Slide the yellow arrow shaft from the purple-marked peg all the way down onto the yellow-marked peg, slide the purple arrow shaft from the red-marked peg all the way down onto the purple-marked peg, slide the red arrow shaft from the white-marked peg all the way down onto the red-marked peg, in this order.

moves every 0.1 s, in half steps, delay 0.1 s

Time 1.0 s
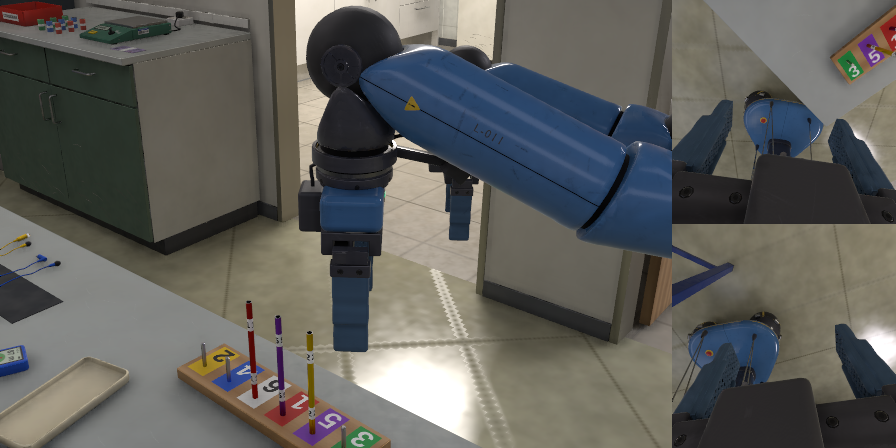C524 R544622521500600500507500600094e615577485 L503590401500600500507500600094e576557380

hold
B500497503
B502490512
B504481523
R499502504 B505471534
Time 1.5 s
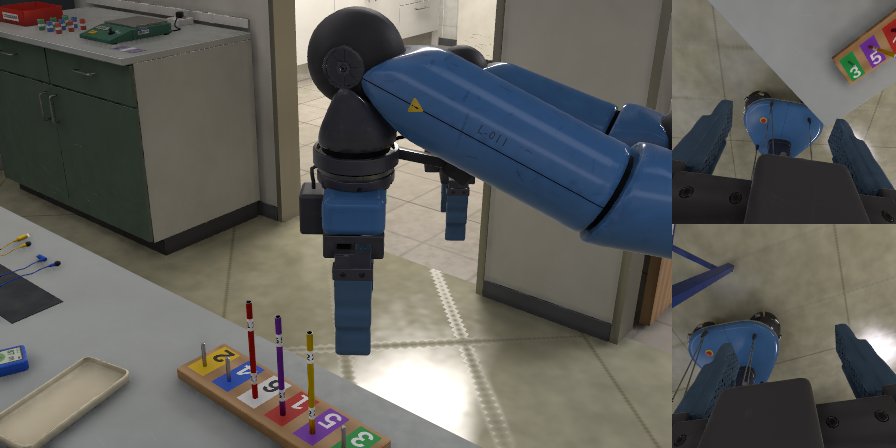C524 R541621520500600500505500600094e613577487 L504590399500600500505500600094e577557380

B507463544
B509456553
B511450560
L499500502 B512445566
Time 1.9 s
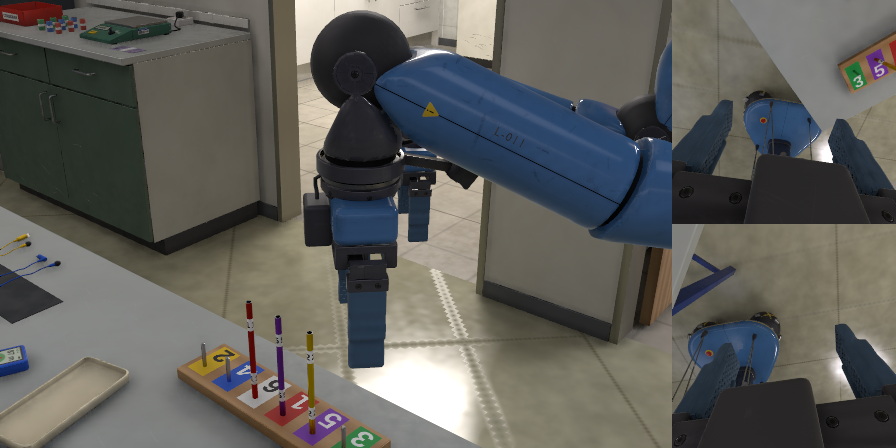C524 R525622520500600500490500599094e602577495 L505590395500600500490500600094e579557385

B513442570
B513441572
B514441573
B513441571
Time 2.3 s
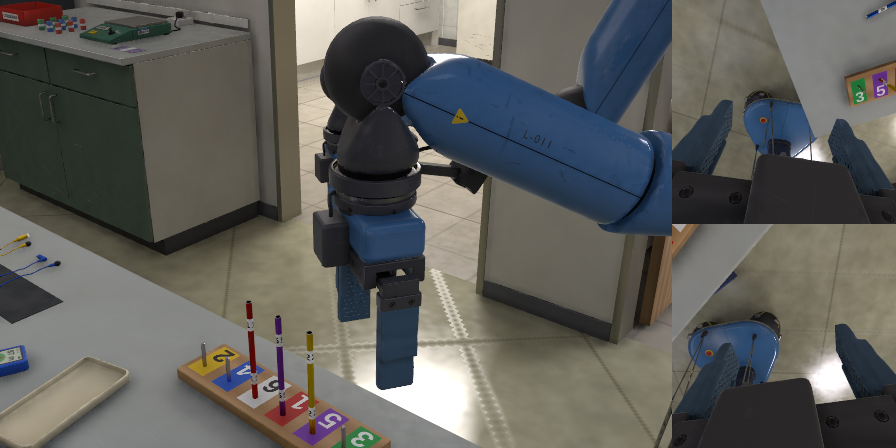C524 R500622513500600500469500595094e581577506 L508590387500600500469500595094e583557394

B512444567
B511449562
B510455555
B508462546
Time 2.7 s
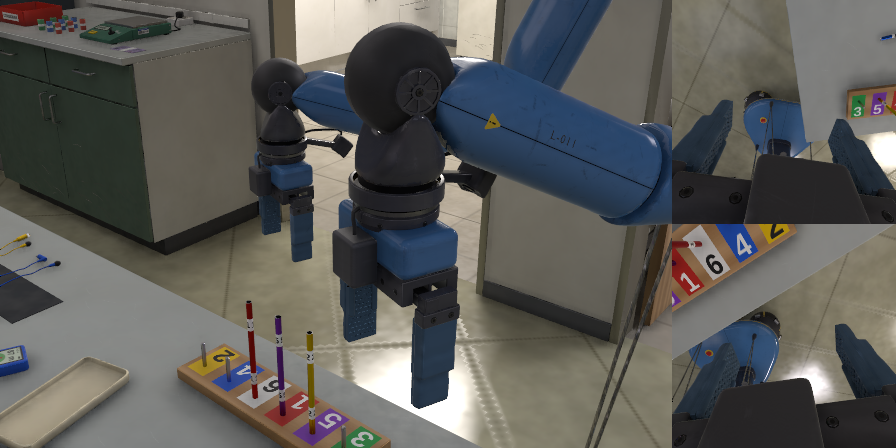C524 R478622503500600500450500587094e559577512 L511590381500600500450500587094e584557403

B506471536
B503480525
B501489514
hold
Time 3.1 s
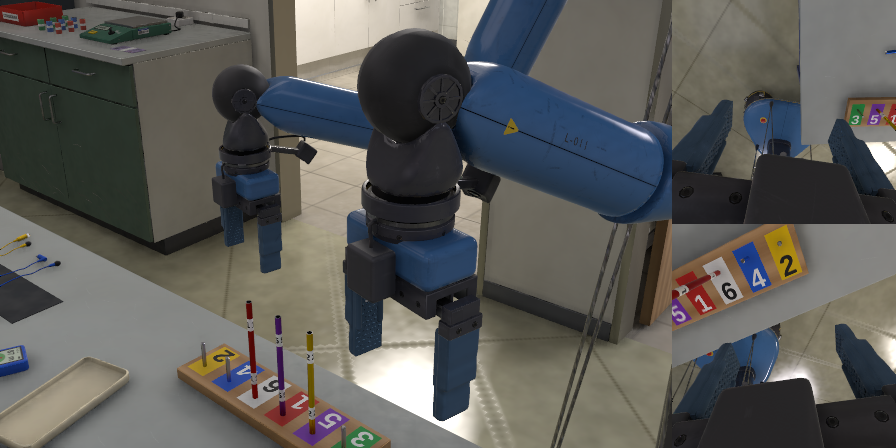C524 R468622496500600500442500581094e546577513 L513590378500600500442500581094e584557407

hold
hold
hold
hold
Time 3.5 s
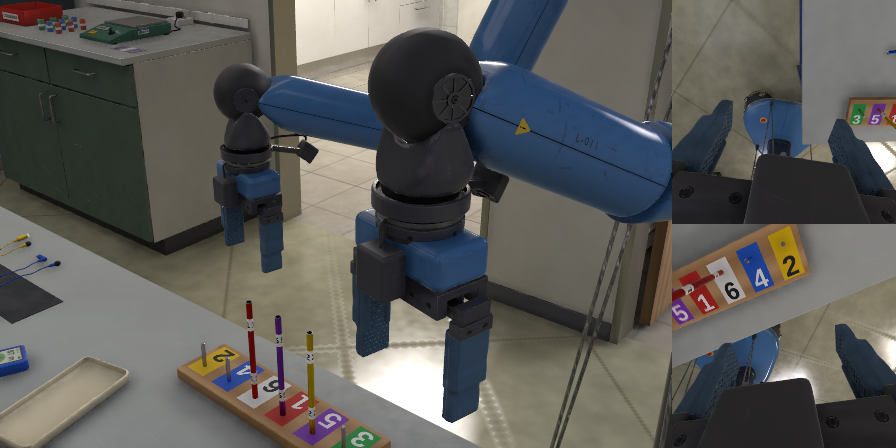C524 R469621495500600500441500581094e545577513 L515590377500600500441500581094e584557408

hold
hold
hold
hold
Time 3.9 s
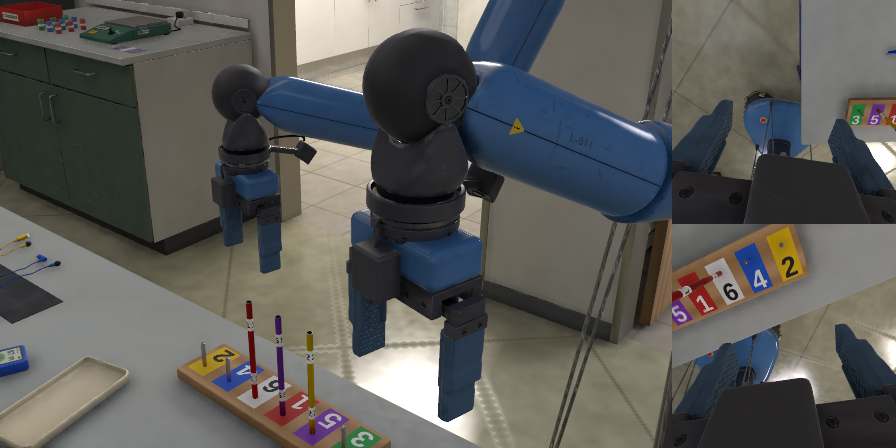C524 R468622496500600500441500581094e545577513 L514590378500600500442500581094e584557408

hold
R510496482500498500460
R518494463500494500460
R528492440500492500460
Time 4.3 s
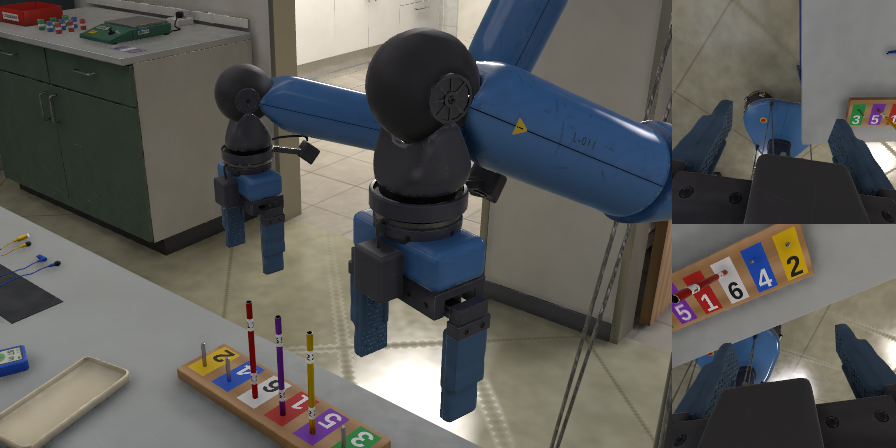C524 R470621493500600500440500580094e546577513 L514590377500600500442500581094e584557408

R537490419500490500460
R543492409500488500460
R545494407500488500472
R545498407498490499500
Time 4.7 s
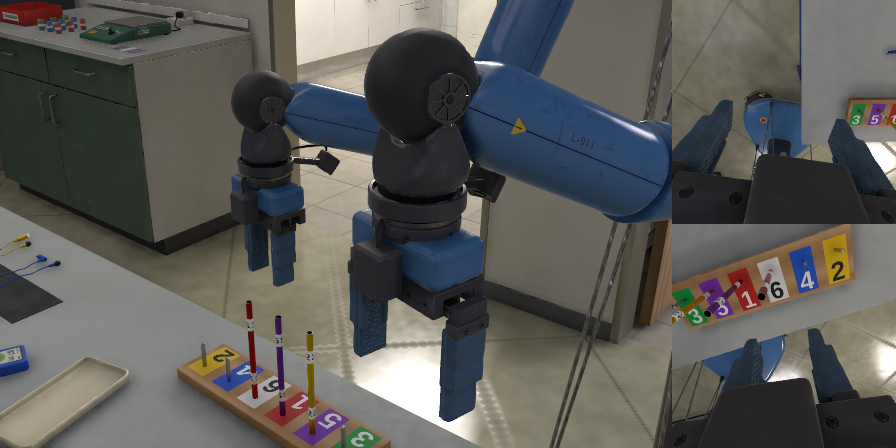C524 R478619475500600500434499575038e549577508 L514590377500600500442500581094e584557408

R542500410498490499500
R539500418500490500500
R534498427500492500500
R524498445498494499500
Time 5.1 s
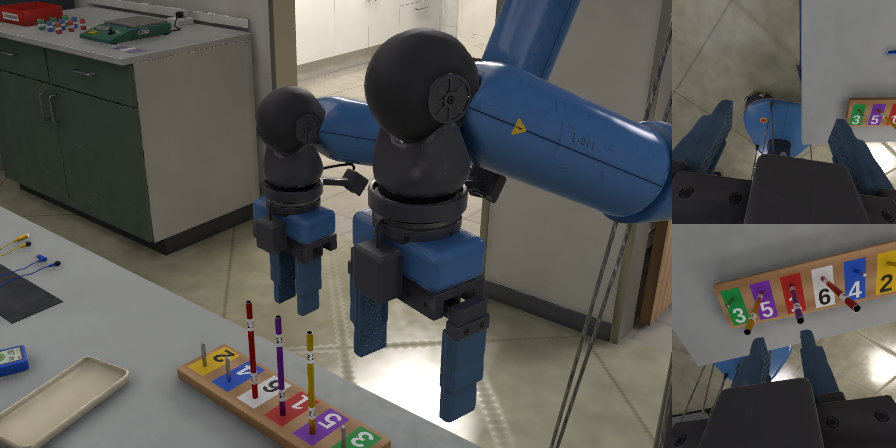C524 R488619455500600501429499570032e551577501 L514590377500600500442500581094e584557408

R516500464
R510500482
hold
hold
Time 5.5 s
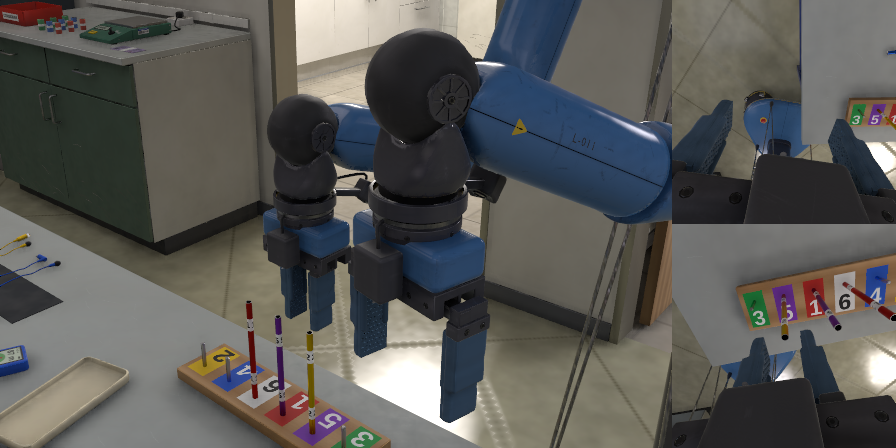C524 R491619448500600500427500569032e551576498 L514590377500600500442500581094e584557408

hold
hold
R500516500
R500536500
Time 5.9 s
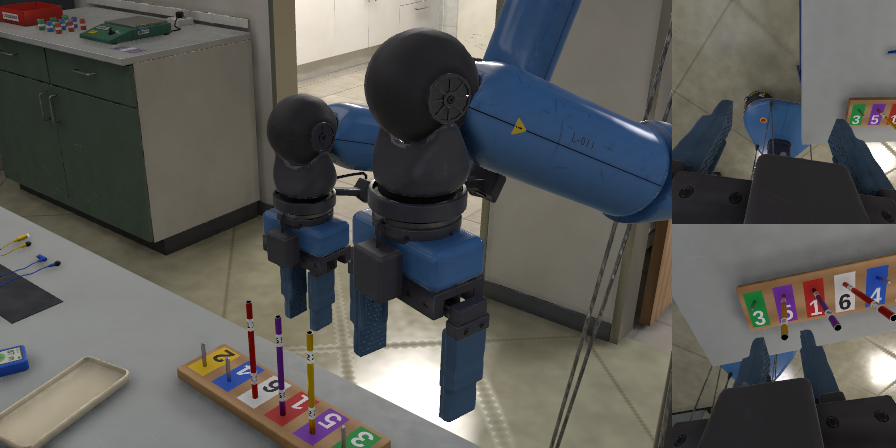C524 R490620449500600500427500569032e551576498 L514590378500600500442500581094e584557408

R502554501500498500500
R502560501
R502552501
R500534500
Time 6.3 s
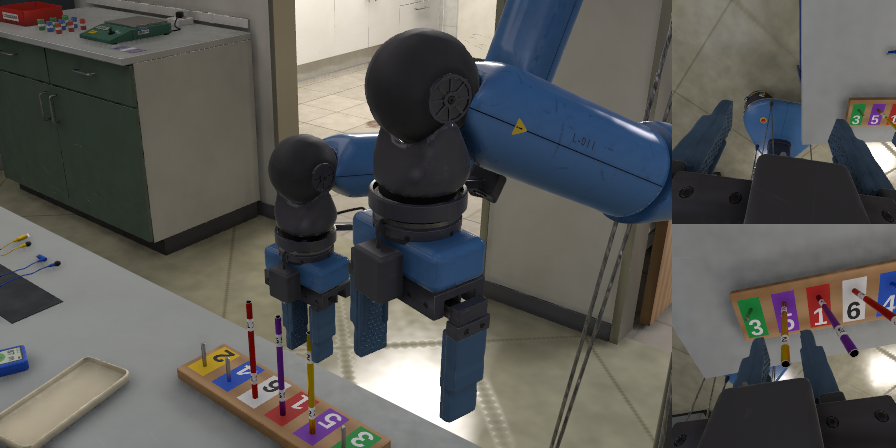C524 R491632449501600500427500568032e552577499 L514590377500600500442500581094e584557408

R500516500
hold
hold
hold
R500500500
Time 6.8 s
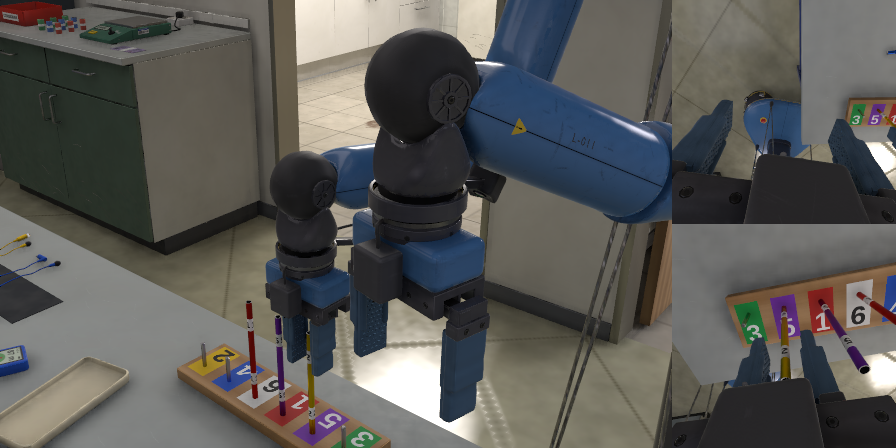C524 R491635449500600500427500568032e553577499 L514590377500600500442500581094e584557408

R500500500500500500468
hold
hold
hold
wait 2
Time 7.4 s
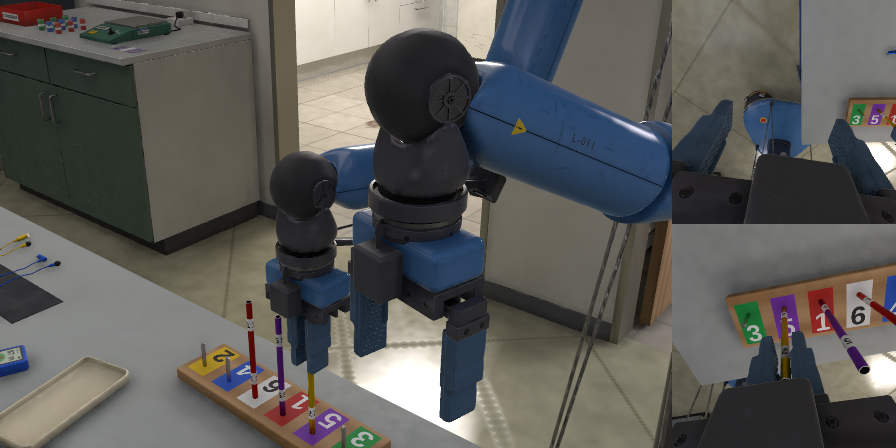C524 R491635449500600500427500568009e553577499 L514590377500600500442500581094e584557408

hold
hold
R500496500
R500480500
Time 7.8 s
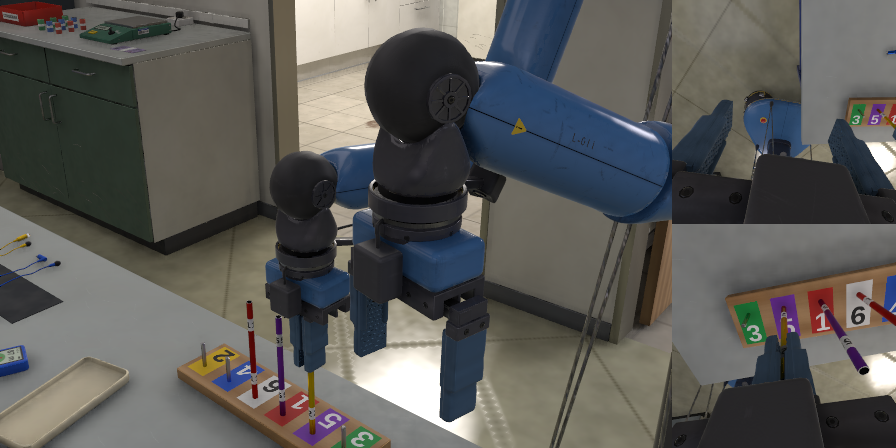C524 R491635449500600500427500568007e553577499 L514590377500600500442500581094e584557408

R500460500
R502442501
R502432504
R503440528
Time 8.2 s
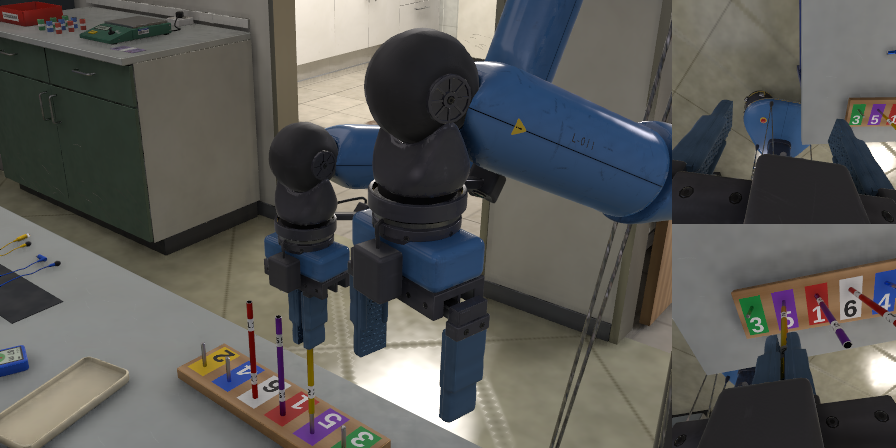C524 R491625449500600500427500568007e552577499 L514590377500600500442500581094e584557408

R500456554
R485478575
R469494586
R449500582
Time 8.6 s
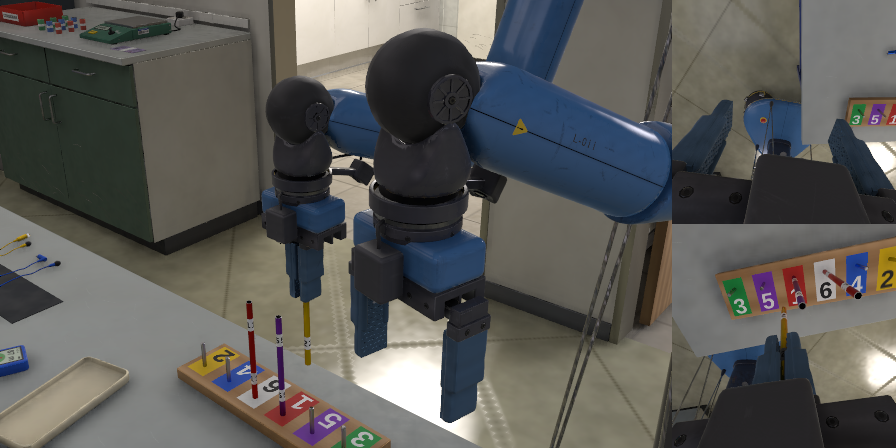C524 R488617462500600500427500568007e553578503 L514590377500600500442500581094e584557408

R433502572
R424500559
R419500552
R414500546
